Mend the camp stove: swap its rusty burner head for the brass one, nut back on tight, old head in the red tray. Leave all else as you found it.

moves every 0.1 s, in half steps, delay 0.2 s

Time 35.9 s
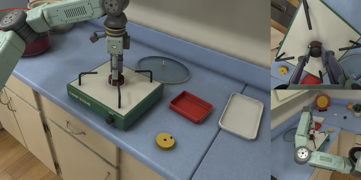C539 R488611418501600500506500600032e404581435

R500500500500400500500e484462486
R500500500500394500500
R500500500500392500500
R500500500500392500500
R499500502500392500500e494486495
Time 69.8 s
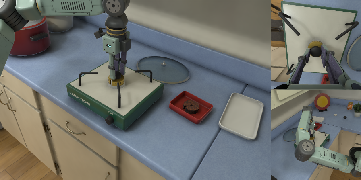C539 R488611418500600500552500585032e400566428

hold
R500500500500524500500
R500500500500568500500e508532517
R500500500500602500500
R500500500500612500500
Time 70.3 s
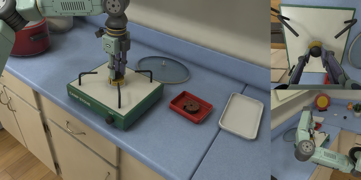C539 R488611418500600500563500578032e400567429

R500500500500614500500
R500500500500616500500
R500500500500614500500
R498500499500616500500e505514504
R498500499500616500500
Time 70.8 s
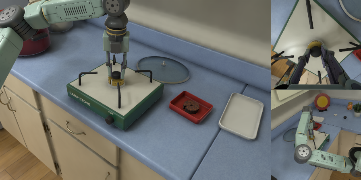C539 R488611418500600500599500488032e403577433

R498500499500614500500e498496499
R498500499499614502500
R498500499500614500500e499492497
R498500499500616500500e498498499
R498500499502614501500e495490496
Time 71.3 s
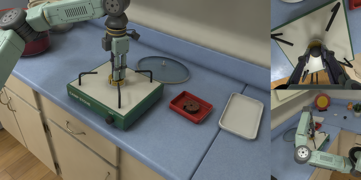C539 R488611418500600500540500409032e404580434

R497500501502616501500
R497500501502614501500e500498500
R497500501502616501500e500498500
R497500501502612501500e496492498
R497500501502612501500e500500500
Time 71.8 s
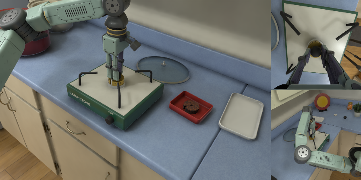C539 R488611418500600500441500419032e404580434

R497500501500614500500e500502500
R499500502500614500500e500500500
R499500502500616500500e498496499
R499500502502616501500e498496499
R499500502503616499500e499506502
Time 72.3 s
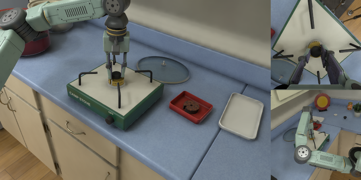C539 R488611418500600500400500508032e404579434

R499500502501614498500e496500500
R499500502500616500500
R499500502500614500500e506516505
R499500502500616500500e502504501
R500500500500590500500
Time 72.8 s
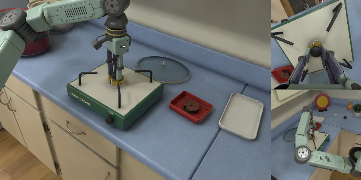C539 R488612418500600500456500590032e404580434

R500500500500544500500e500498500
hold
hold
hold
R500500500500500500510
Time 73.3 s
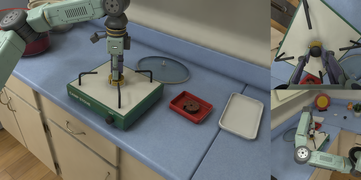C539 R488612418500600500506500600032e405581435

R500500500500500500509
hold
hold
hold
hold
R500500500500476500500
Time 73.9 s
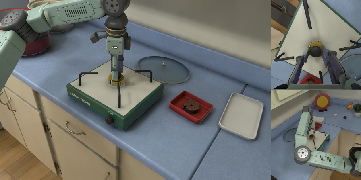C539 R488612418500600500506500600041e405581435

R500500500500432500500
R500500500500398500500
R500500500500388500500
R500500500500386500500
R500500500500386500500
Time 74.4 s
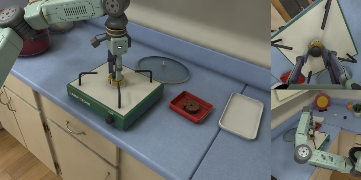C539 R488612418500600500456500590041e403577433

R500500500500388500500e493480490
R500498500500386500500e494486493
R499500502498386499500e498500499
R499500502500384500500e499504502
R500500500500386500500e501504503
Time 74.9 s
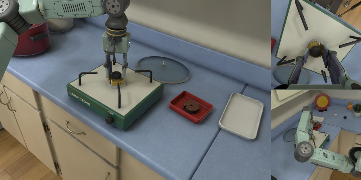C539 R488612418500600500400500508041e401570430

R501500498500384500500e500498500
R500500500500384500500e498498499
R500500500500384500500e501506503
R500500500500384500500e500500500
R500500500500386500500e500502500
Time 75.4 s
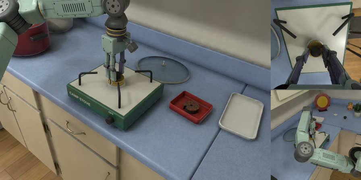C539 R488612418500600500442500418041e401570431

R500500500500384500500e497494496
R500500500500386500500e500500500
R500500500500386500500e498498499
R500500500500386500500e501506503
R500500500500386500500e498496499
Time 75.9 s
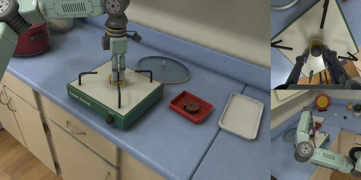C539 R488612418500600500541500409041e401570430

R500500500500384500500e500500500
R500500500500384500500e500502500
R500500500500386500500e501506503
R500500500500386500500e500498500
R500500500500384500500e500498500
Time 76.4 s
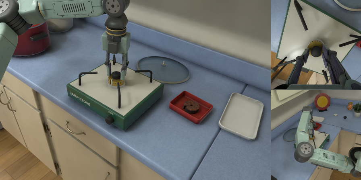C539 R488612418500600500599500489041e401571430

R500500500500386500500
R500500500500384500500e496488494
R500498500500410500500e498500499
R500500500498456499500
hold
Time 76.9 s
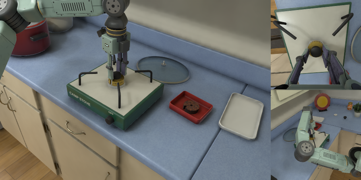C539 R488611418500600500561500579041e400568430

R500500500500500500500
R501500498500500500460
hold
R500500500
hold
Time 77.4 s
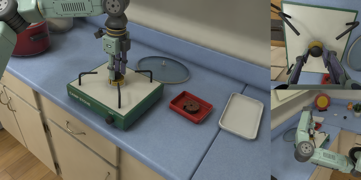C539 R488612418500600500552500586039e400569430

hold
hold
hold
hold
R500500500500526500500
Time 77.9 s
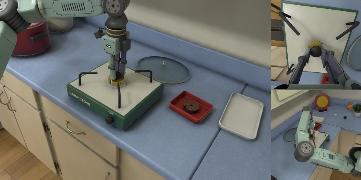C539 R488612418500600500552500585032e400569430

R500500500502570501500
R500500500500602500500
R500500500500614500500
R500500500501614498500e514544518
R500500500500614500500
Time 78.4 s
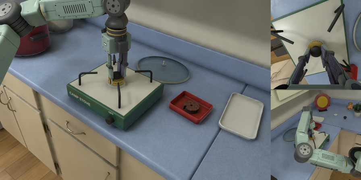C539 R488612418500600500588500548032e402573432

R500500500500614500500e505512504
R500500500500616500500e499502502
R500500500500614500500e496494498
R500500500500616500500e496500500
R498500499500614500500e496494498
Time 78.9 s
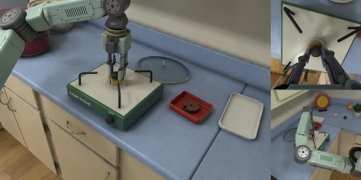C539 R488612418500600500586500449032e404579434

R498500499500614500500
R498500499500614500500e500500500
R498500499500616500500e500500500
R498500499500614500500e497492496
R498500499499614502500e500500500
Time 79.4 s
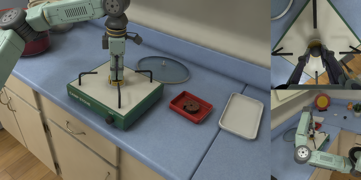C539 R488612418500600500500500400032e404580434

R498500499499616502500e502504501
R497500501500614500500e502502501
R497500501502616501500e498498499
R497500501502616501500e501496498
R497500501502614501500e504506502
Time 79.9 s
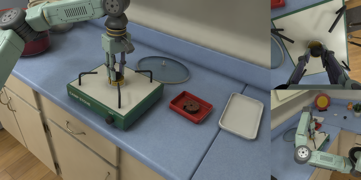C539 R488612418501600500414500449032e404579434

R499500502500614500500e500498500
R499500502500614500500e502500501
R499500502502614501500e496494498
R499500502502614501500e500502500
R499500502500614500500e496494498
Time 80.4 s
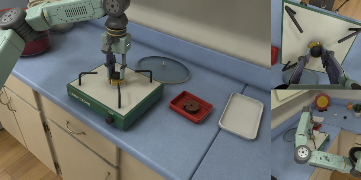C539 R488612418500600500412500548032e404579434

R499500502500616500500
R499500502500614500500
R499500502500590500500
R499500502501544498500e504508502
R499500502501514498500
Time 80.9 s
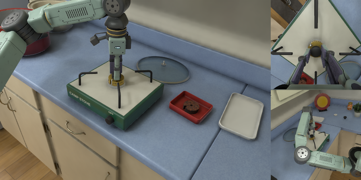C539 R488612418500600500495500600032e405582435

hold
hold
R500500500502498501510
R500500500502498501509
R500500500
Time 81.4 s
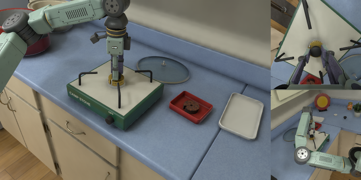C539 R488612418500600500507500600032e405583435

hold
R500500500500476500500
R500500500500432500500
R500500500500398500500
R500498500500386500500
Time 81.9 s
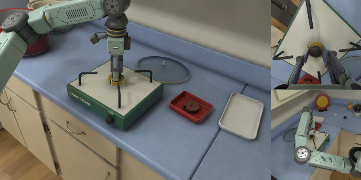C539 R488612418500600500494500600041e405582435

R500498500498384499500
R500500500499384497500e483458483
R500500500500386500500
R500500500500386500500e495482491
R500498500500386500500e499502502
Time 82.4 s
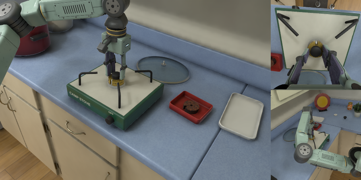C539 R488612418500600500412500547041e402573432

R500500500500384500500e501506503
R500500500500384500500e500498500
R500500500500384500500e498498499
R500500500500384500500e498496499
R500500500500386500500e498498499
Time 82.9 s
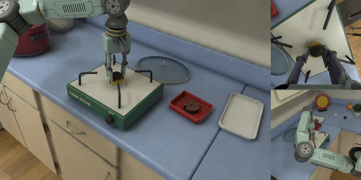C539 R488612418500600500414500448041e401571431

R500500500500384500500e501506503
R500500500500386500500e498500499
R500500500500386500500e500502500
R500500500500386500500e498498499
R500500500500384500500e501506503
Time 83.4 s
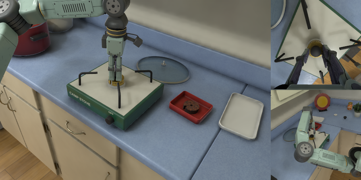C539 R488612418500600500501500400041e401571431

R500500500500384500500e498496499
R500500500500388500500e499502502
R500498500500386500500e497494496
R500500500500386500500e500502500
R500500500500384500500e500502500
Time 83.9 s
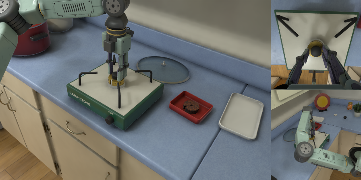C539 R488612418500600500586500449041e401571431

R500500500500386500500e501504503
R500500500500386500500e500498500
R500500500500386500500e498496499
R500500500500384500500
R500500500500412500500
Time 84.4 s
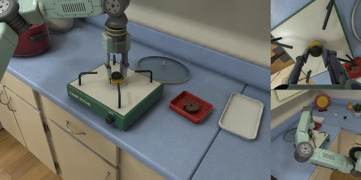C539 R488611418500600500587500549041e401571431

R500498500500454500500
hold
hold
R500500500500502500460
hold
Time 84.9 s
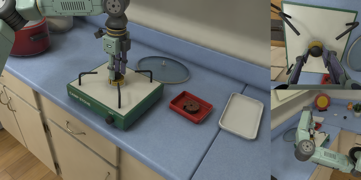C539 R488611418500600500552500586041e400566428

hold
hold
hold
hold
hold
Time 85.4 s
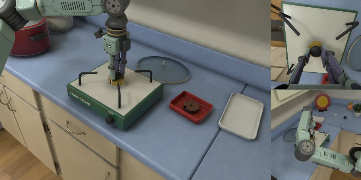C539 R488611418500600500552500585033e400566428

hold
R502500501500524500500e503516508
R500500500500568500500
R500500500500602500500
R500500500500616500500
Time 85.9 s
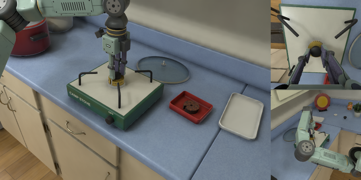C539 R488611418500600500562500579032e400567429

R500500500500614500500
R501500498498612499500e514544518
R501500498498614499500e510532511
R501500498500616500500e503512504
R498500499500614500500e496500500
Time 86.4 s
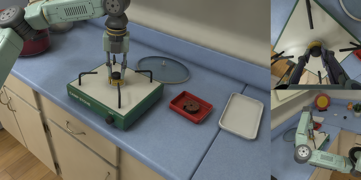C539 R488611418500600500599500488032e403578434

R498500499500616500500e496498500
R498500499500616500500
R498500499500618500500e500500500
R498500499500616500500e498498499
R498500499500614500500e495492497
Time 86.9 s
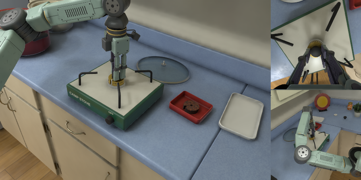C539 R488612418500600500540500409032e404580434

R498500499500616500500
R497500501500614500500e500498500
R497500501502616501500e500500500
R497500501502616501500e499492497
R497500501502614501500e500500500
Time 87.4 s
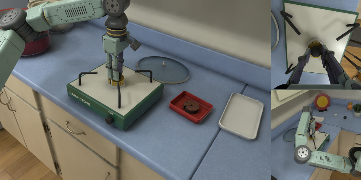C539 R488612418501600500442500419032e404580434

R497500501500616500500e502502501
R497500501500614500500e500500500
R499500502500614500500e498496499
R499500502502614501500e498496499
R499500502502612501500e498498499
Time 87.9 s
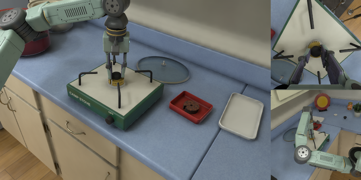C539 R488612418500600500400500509032e404580434

R499500502500612500500e498498499
R499500502500612500500
R499500502502616501500e507512503
R501500503502616501500e502502501
R501500503500590500500
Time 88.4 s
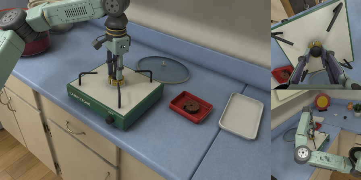C539 R488612418500600500456500590032e404580434

R501500503500544500500
R502500501501512498500
hold
hold
R502500501502500501510
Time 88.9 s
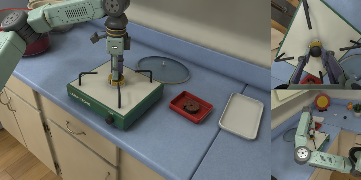C539 R488612418500600499507501600032e405582435

R502500501502500501509
R500500500
hold
R500500500500476500500
R500500500500436500500
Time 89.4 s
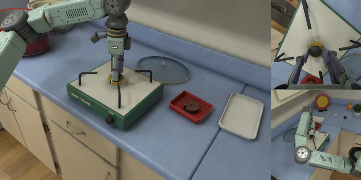C539 R488612418500600500507500600041e405581435

R500500500500404500500e484466488
R500500500500394500500
R500500500500394500500
R500500500500396500500
R500500500501396498500e490474489
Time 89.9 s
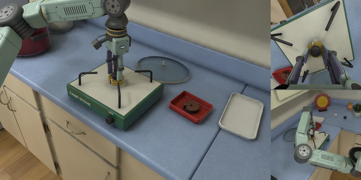C539 R488612418500600500442500582041e403576433

R500498500501394498500e494488495
R500500500498394499500e498498499
R500500500498396499500e499502502
R500500500500396500500e500500500
R500500500500394500500e500500500
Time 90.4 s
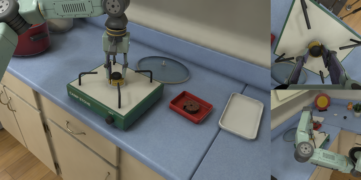C539 R488612418500600500400500500041e401571430

R500500500500396500500e500500500
R500500500500396500500e499502502
R500500500500394500500e500502500
R500500500500394500500e500502500
R500500500500396500500e500500500
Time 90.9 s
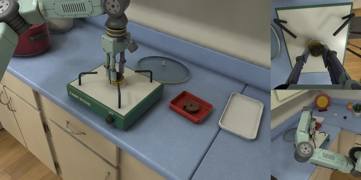C539 R488612418500600500442500418041e401571431

R500500500500394500500e499500502
R500500500500394500500e500500500
R500500500500394500500e500502500
R500500500500392500500e498500499
R500500500500394500500e499502502
